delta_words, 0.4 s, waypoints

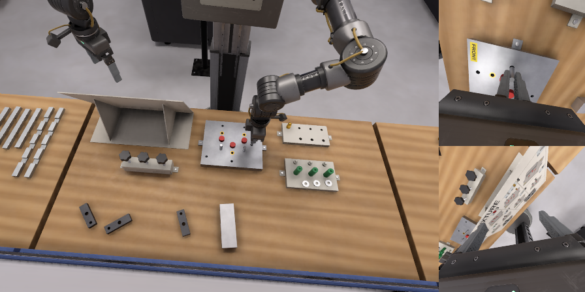R -344 524 563, 0 100 0, -74 0 67, 110. L 163 782 465, 0 100 0, -7 0 -100, 11. Base. Camera 857, 3 88 48, 100 -3 0

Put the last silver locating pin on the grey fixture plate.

R right 0 ccw 1 L down 19 tipaway 0 close 11 B500500500
